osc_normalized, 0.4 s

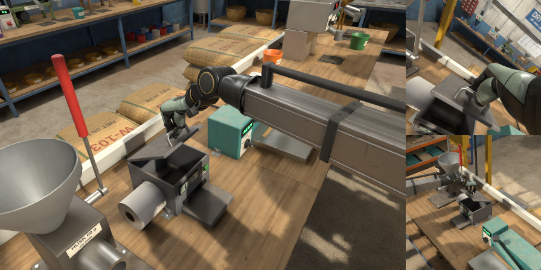R 873 -165 963, 13 0 -99, 99 0 13, 0, tips 16 40 124, 26 48 125, 4 48 123, -12 45 121. Camera 450 292 1407, 46 -66 -59, -82 -57 -1

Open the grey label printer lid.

[0.474, 0.001, 0.231, -0.001, 0.044, 0.007, 1.00, 0.009, 0.003, -0.006, -0.002, -0.013, -0.007, 0.000, 0.000, 0.000, 0.000, 0.000, 0.000]
